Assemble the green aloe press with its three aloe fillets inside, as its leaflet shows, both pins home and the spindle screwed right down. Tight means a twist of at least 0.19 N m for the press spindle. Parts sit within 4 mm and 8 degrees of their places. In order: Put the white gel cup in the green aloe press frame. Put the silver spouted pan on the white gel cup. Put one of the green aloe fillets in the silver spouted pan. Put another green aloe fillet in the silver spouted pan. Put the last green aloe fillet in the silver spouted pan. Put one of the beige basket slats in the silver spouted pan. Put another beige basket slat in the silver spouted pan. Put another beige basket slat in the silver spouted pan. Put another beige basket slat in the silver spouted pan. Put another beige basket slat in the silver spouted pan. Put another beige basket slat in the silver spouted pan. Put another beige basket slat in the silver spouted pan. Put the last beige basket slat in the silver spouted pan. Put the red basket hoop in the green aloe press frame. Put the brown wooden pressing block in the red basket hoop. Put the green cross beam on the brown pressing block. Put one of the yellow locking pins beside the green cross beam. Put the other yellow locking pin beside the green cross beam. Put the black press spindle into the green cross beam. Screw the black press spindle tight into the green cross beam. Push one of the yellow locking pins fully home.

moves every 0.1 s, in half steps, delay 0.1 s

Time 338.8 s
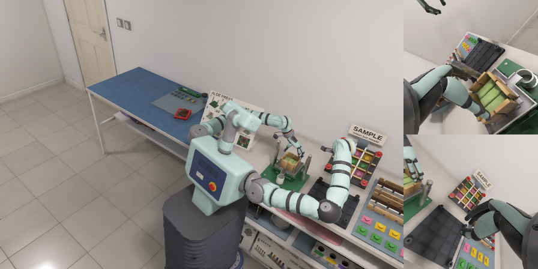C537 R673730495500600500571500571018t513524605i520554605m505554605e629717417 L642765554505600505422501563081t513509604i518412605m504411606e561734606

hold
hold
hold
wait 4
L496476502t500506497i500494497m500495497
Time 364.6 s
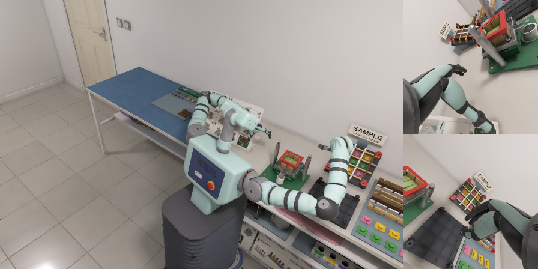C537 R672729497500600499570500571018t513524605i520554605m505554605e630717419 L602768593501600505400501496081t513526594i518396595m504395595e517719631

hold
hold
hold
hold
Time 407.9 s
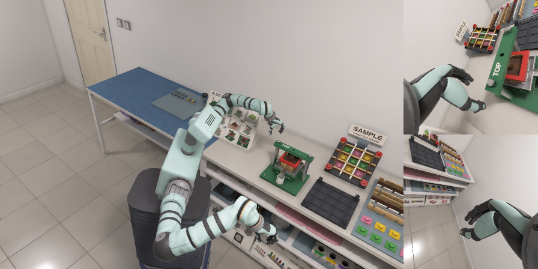C537 R566730394499600500599501490018t513524605i520554605m505554605e478717379 L616743577500600499404500472052t513493605i517428606m504428605e547719627

L443496549501536502500
L442498547499534503500
L450498540498530501500
L464496531500522500500
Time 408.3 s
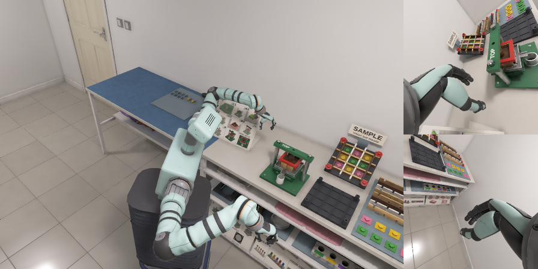C537 R566730394500600500599500490018t513524605i520554605m505554605e478717379 L605743588500600500400500498052t513493605i517428606m504428605e524712635

L479498520500512500500
hold
L497498503
hold
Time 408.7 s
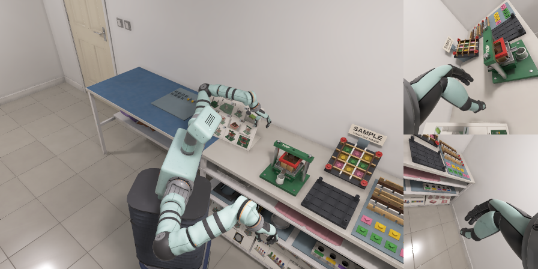C537 R566730394500600500599500490018t513524605i520554605m505554605e478717379 L600743592500600500400500509052t513493605i517428606m504428605e514708635

hold
hold
hold
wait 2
L498498501 B498502501
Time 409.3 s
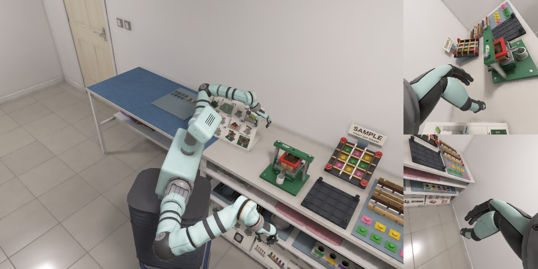C537 R566730394500600500599500490018t513524605i520554605m505554605e478717379 L600743593500600500400500509052t513493605i517428606m504428605e514708635

B491508505
B481515511
B471523516
B463529520
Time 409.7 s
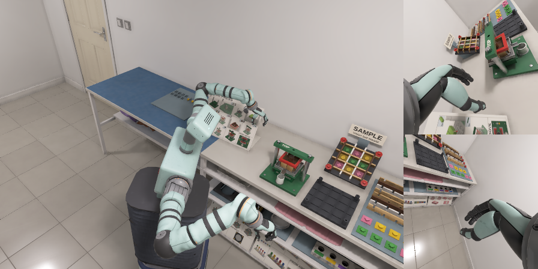C537 R565731400499600500600501492018t513524605i520554605m505554605e477717383 L594743600499600500400499507052t513493605i517428606m504428605e508708639

B457534523
B453537526
B452538527
B453537526
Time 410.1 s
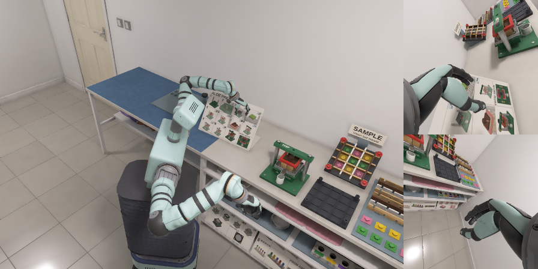C537 R555730427500600500600500499018t513524605i520554605m505554605e470717401 L569743628500600500400500499052t513493605i517428606m504428605e484708659

B455535524
B461531521
B468526518
B477518513
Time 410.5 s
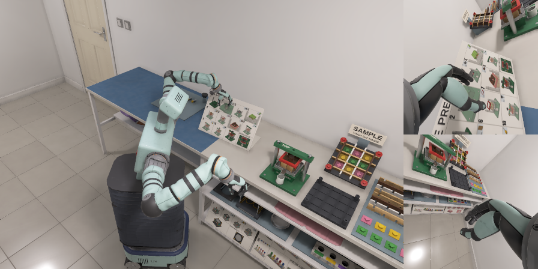C537 R545729451500600499600500506018t513524605i520554605m505554605e462717420 L545743653500600499400500492052t513493605i517428606m504428605e457708678

B487510507
B495505503
B494509504
B488518508
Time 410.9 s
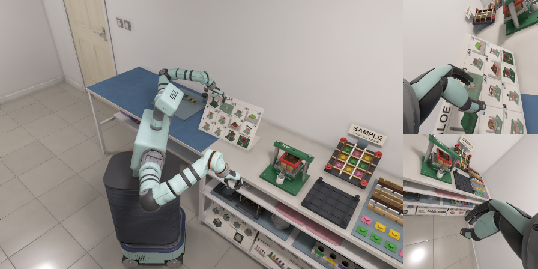C537 R543730457500600500600500508018t513524605i520554605m505554605e459717426 L538743659500600500400500490052t513493605i517428606m504428605e447709684

L489498512 B481527513
B474536517
B469543520
B465548522
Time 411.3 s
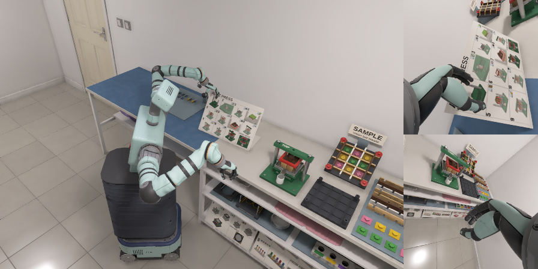C537 R537730476500600500599500513018t513524605i520554605m505554605e456717438 L524743677500600500401500486052t513493605i517428606m504428605e433708696

B463550524
B463550524
B465549523
B467546522
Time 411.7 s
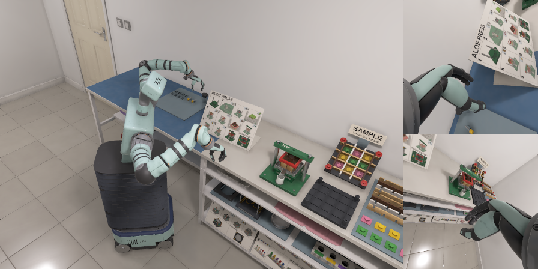C537 R526730506500600500598500520018t513524605i520554605m505554605e448717462 L499743705500600500402500479052t513493605i517428606m504428605e408708717

B471539519
B477532515
B484523511
B491513506
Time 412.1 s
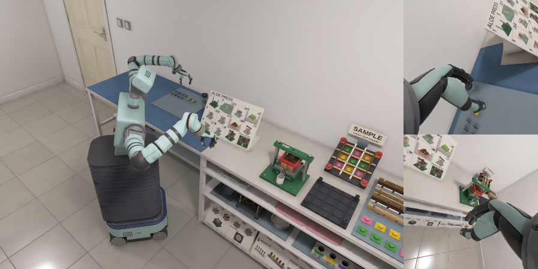C537 R516729528500600499597500525018t513524605i520554605m505554605e440717481 L478743726500600499404500474052t513493605i517428606m504428605e386709733

hold
hold
hold
hold
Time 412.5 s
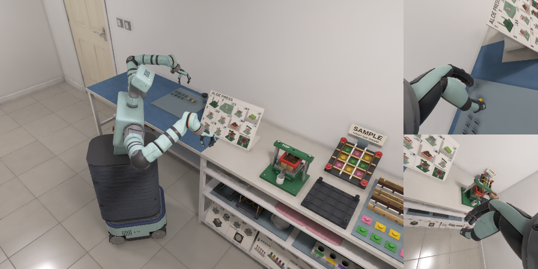C537 R516730529499600500597501526018t513524605i520554605m505554605e439717484 L477743727500600500404500473052t513493605i517428606m504428605e382709736

hold
hold
hold
hold
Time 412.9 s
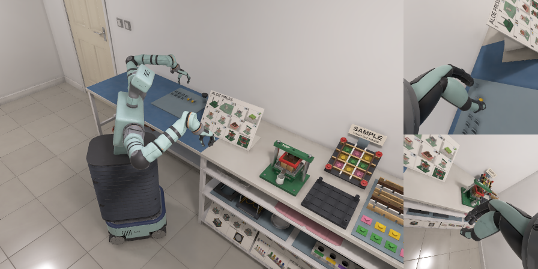C537 R515730530500600500597500526018t513524605i520554605m505554605e439717484 L476743727500600500404500473052t513493605i517428606m504428605e381708736

hold
Lt500502500i500498500m500504499
Lt500507500i498492500m500515493
Lt500513500i497487500m501532476
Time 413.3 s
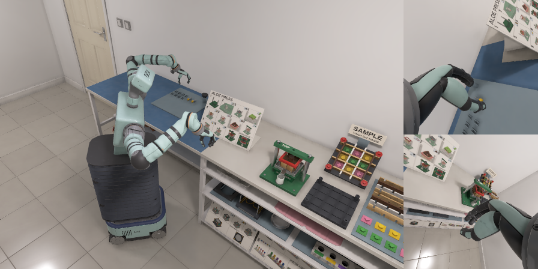C537 R516730529500600500597500526018t513524605i520554605m505554605e439717484 L476743727500600500404500473052t513494605i517427606m504430604e381708736

Lt500515499i496487499m501528466
Lt500511498i497491498m502518467
hold
hold
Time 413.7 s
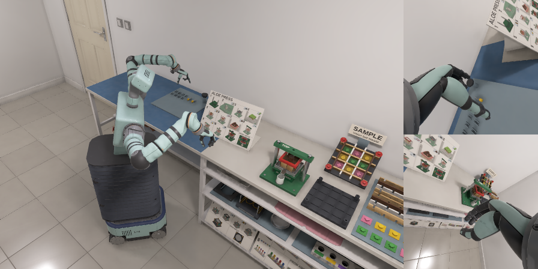C537 R516730529500600500597500526018t513524605i520554605m505554605e439717484 L476743727500600500404500473059t513509604i513412604m505462568e381708736

Lm500501497
hold
L498498500t500493501i500502500
L500508506500506500500t500487501i500507501m500500499
L505520516500514500500t500484501i500511501
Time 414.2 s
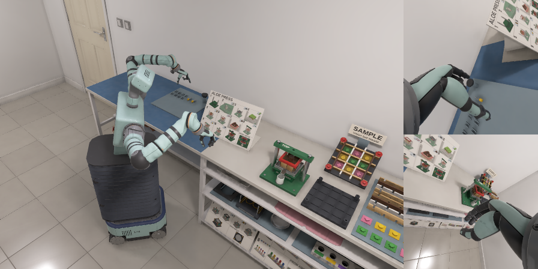C537 R516730529500600500597500526018t513524605i520554605m505554605e439717484 L476743727500600500404500474056t513507604i513413604m505464563e381708736

L511536528500524500500t500487501i500515501
L515552537500532500500t500487500i500514500
L516558543500536498500t500486500i500512500
L516558543500536498500t500493500i500512500
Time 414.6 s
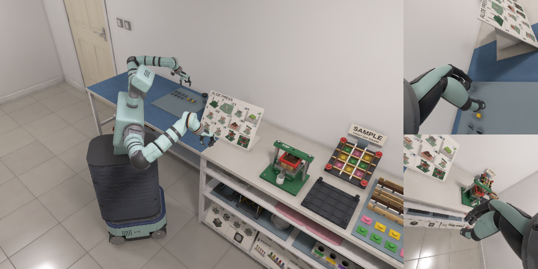C537 R516730529500600500597500526018t513524605i520554605m505554605e439717484 L480753734499600499400499493030t513490605i513430605m505463562e383710737

L517558541502536498500i500505500
L517558541502538498500t500499500i500505500
L516558543502538500500t500497500i499504500
L516560543502538500500t500499500i500502500
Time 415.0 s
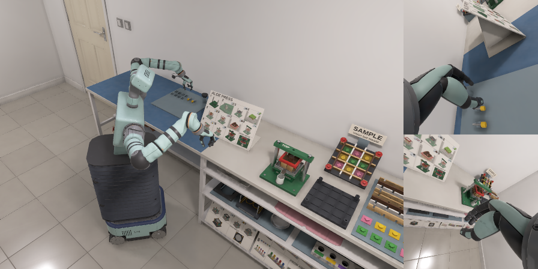C537 R516730529500600500597500526018t513524605i520554605m505554605e439717484 L484766743500600499402500522020t513484605i513438605m505463562e389714740

L517560541502538500500t501487497i501512497m500500499
L519558541502536498500t500496499i500504499m500499500
L517554539502536498500t501489498i501511498m500500498
L515554537502536500500t499504501i499495501m500500501
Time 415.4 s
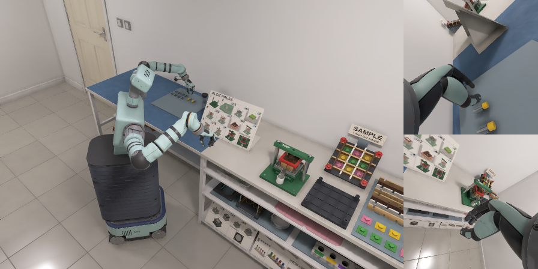C537 R516730529500600500597500526018t513524605i520554605m505554605e439717484 L489780752500600499412500548009t513476603i513446604m505463562e400721743

L513554530502528500500t500505501
L509554520502518500500
L504552510502510500500i500497501
L500550504t500501500e514540501
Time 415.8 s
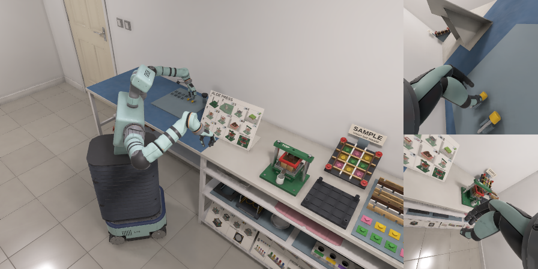C537 R516730529500600500597500526018t513524605i520554605m505554605e439717484 L492793758500600500423500564015t513480604i513442605m505463563e412731744

L498540502e504536500
L496528500e504522500
L498512498e504514500
hold
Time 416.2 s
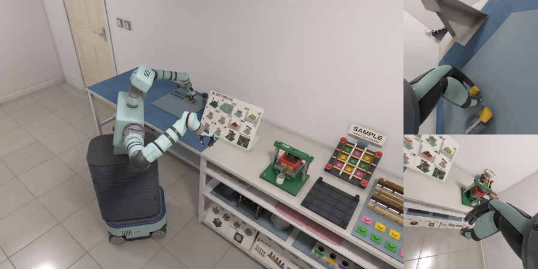C537 R516730529500600500597500526018t513524605i520554605m505554605e439717484 L491801759500600500424500564015t513480604i513441606m505463563e413737744

hold
hold
Lt500498500i500503500
L498498500t500495500i500506500
hold
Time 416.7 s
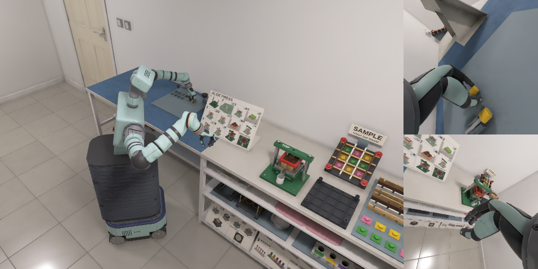C537 R516730529500600500597500526018t513524605i520554605m505554605e439717484 L492801759500600500424500564015t513480604i513442606m505463563e413738744

Lt500496500i500506500
L498496498t499497500i500506500
Lt500497500i501506500
Lt500496500i500501499
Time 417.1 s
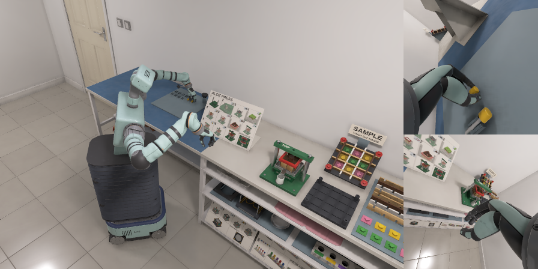C537 R516730529500600500597500526018t513524605i520554605m505554605e439717484 L492801759500600500424500564007t513475604i513448606m505463563e413738744

Lt500499500i501505499
Lt500496498i501509497m500500499
Lt501493498i502512497m500500497
hold
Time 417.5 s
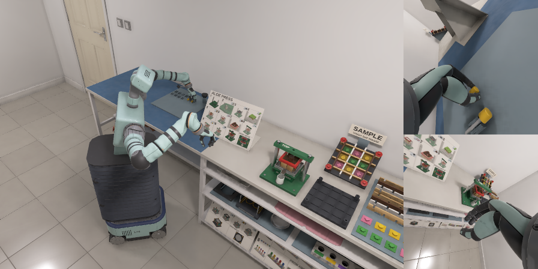C537 R516730529500600500597500526018t513524605i520554605m505554605e439717484 L492801759500600500424500564005t513474604i513449606m505463562e413738744

Li502510497m500500497
Lm500500497
L496490500
L496482500m500500497
L498474498
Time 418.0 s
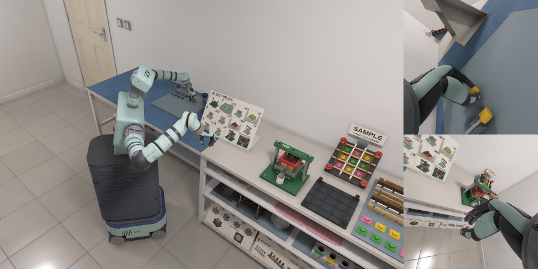C537 R516730529500600500597500526018t513524605i520554605m505554605e439717484 L492801759500600500423500564005t513474604i514450606m505463558e413738744

L498468498e496502500
L498470498t501492498m500500498e494504500
L498478500e500504500
hold
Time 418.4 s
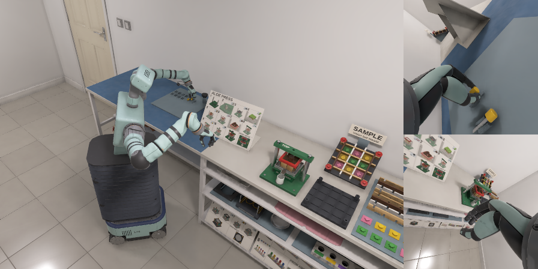C537 R516730529500600500597500526018t513524605i520554605m505554605e439717484 L491795759500600500423500564005t513474604i514451606m505463556e412737744

L498494500m500499498
L498494498
hold
hold
